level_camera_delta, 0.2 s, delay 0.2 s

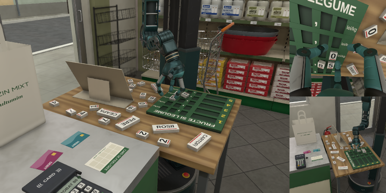R 116 436 987, -9 99 9, -71 -13 69, 59, tips 0 -38 153, 33 19 152, -33 19 152. Base. Camera 500, 0 42 91, 100 0 0

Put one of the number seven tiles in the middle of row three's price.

R401500446512522508501t500500500i500500500m500500500 B500500500
